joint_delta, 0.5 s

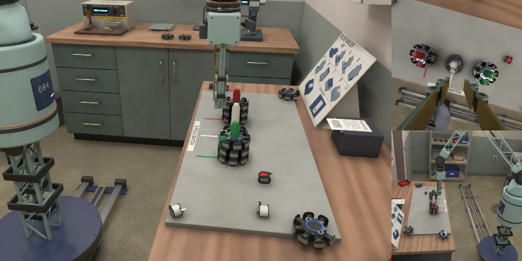R joints 11 43 107 2 30 -21, 765 -143 1011, 0 2 -100, 13 -99 -1, 43. Torso joints 262. Base. Camera 806 -1071 1384, -10 88 -46, 99 12 1

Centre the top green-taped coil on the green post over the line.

R574537471483488398500 B500500500
